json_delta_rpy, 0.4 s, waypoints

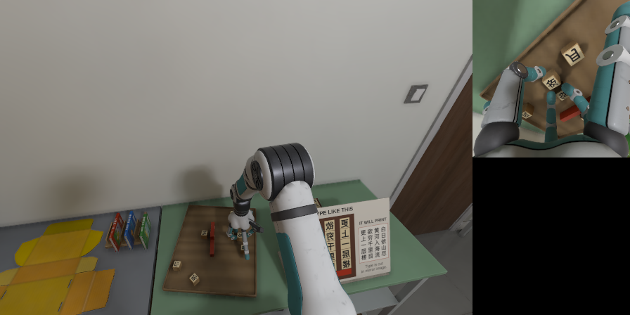R 600 31 46, 1 0 -100, 31 95 0, 40, tips 0 -28 147, 111 -36 131, 16 22 146, -16 22 146, -112 -37 129. Base. Camera 29 170 876, 80 -16 -58, -20 -98 0

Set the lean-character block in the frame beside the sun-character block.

{"arm": {"position": {"x": 1.3, "y": 0.8, "z": -10.6}, "thumb": {"thumb_x": 0.0, "thumb_y": -0.1, "thumb_z": 0.0}, "index": {"index_x": 2.1, "index_y": -0.7, "index_z": -2.2}, "middle": {"middle_x": -0.4, "middle_y": -0.4, "middle_z": 0.0}, "ring": {"ring_x": -0.4, "ring_y": -0.4, "ring_z": 0.1}, "little": {"little_x": 0.3, "little_y": -0.3, "little_z": 0.3}}, "base": {"forward": 0.1, "left": 0.0, "turn_left": 0.0}}
